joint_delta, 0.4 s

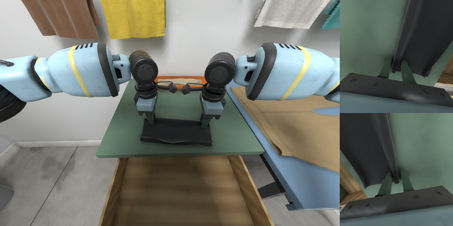R joints 139 32 -101 99 100 -85 -21, 532 -134 815, 0 -1 -100, 100 -5 0, 26. L joints 136 22 -97 91 99 -86 -26, 549 72 815, 1 -1 -100, -100 7 -1, 27. Torso joints 251. Base. Head 0 45. Camera 241 0 1153, 71 0 -71, 0 -100 0

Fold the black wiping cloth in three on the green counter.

R498502499506498502504491 L498502499506498502507490 B500500500 E500499
